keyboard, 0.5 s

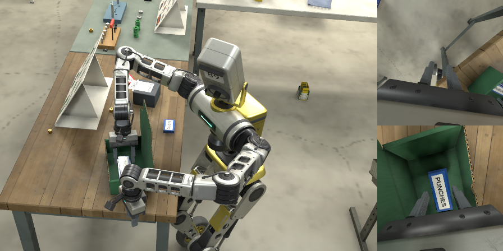R -168 1277 1270, 7 95 -30, -98 0 -21, 57. L -105 1215 933, 0 100 0, -49 0 87, 30. Base. Camera 2199, 5 65 76, 100 -7 0

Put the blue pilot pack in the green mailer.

R> a42 r58 s27
